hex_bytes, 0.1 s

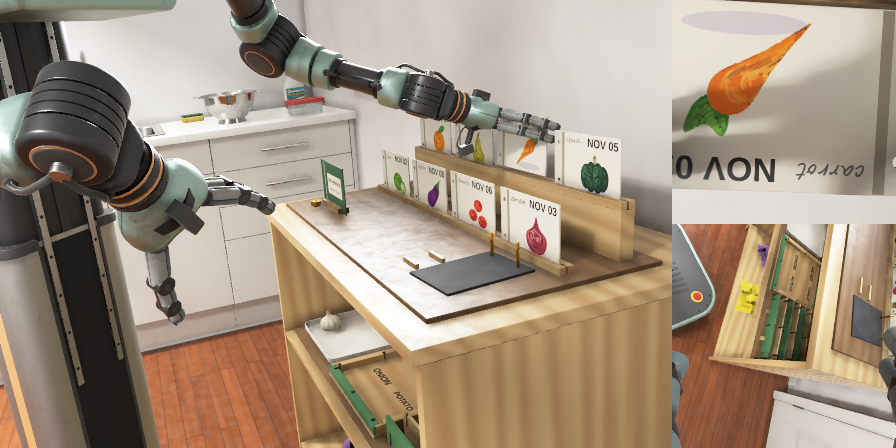R -148 202 620, 22 70 68, 62 -64 45, 126, tips 0 -75 146, 12 74 147, -12 74 147. L 352 194 1204, 87 38 30, -32 0 95, 126, tips 0 89 136, 12 -87 138, -12 -88 137. Base. Camera 390, -3 28 96, 100 10 0

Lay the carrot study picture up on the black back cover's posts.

8008008008008008000008008008008008008008008008007D67D374480F826824000800800800800800800800800800800800800
